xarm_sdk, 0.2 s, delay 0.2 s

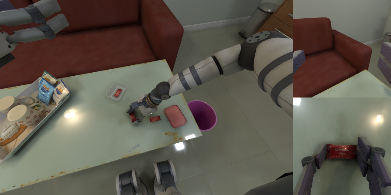R 372 -1 23, 1 59 -81, 98 14 11, 54. L 482 137 456, 84 -54 -7, -54 -84 2, 120. Camera 164 -17 562, 48 -12 -87, -25 -97 0
right.set_servo_cartesian([372.2, -0.8, 23.4, 171.9, -35.4, 103.0])
right.set_gripper_position(385)
left.set_servo_cartesian([482.5, 136.6, 455.5, 164.1, -85.8, -16.6])
left.set_gripper_position(850)

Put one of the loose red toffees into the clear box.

right.set_servo_cartesian([386.5, 6.6, 67.7, 173.2, -34.4, 98.5])
right.set_gripper_position(325)
left.set_servo_cartesian([482.6, 136.7, 455.5, 164.1, -85.8, -16.5])
